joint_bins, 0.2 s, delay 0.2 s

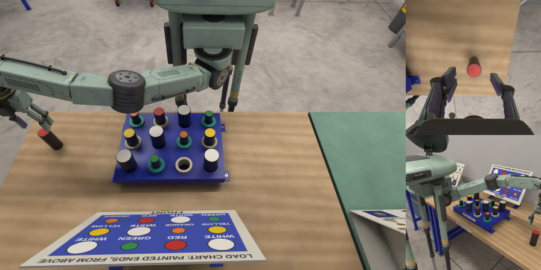R joints 41 110 91 55 -107 -101 -98, 444 -602 151, 1 0 -100, 0 -100 0, 71. Torso joints 618. Base. Camera 890 -62 770, -54 4 -84, 2 100 3

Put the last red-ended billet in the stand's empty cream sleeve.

127 123 129 132 131 132 126 119 128 128 128 128
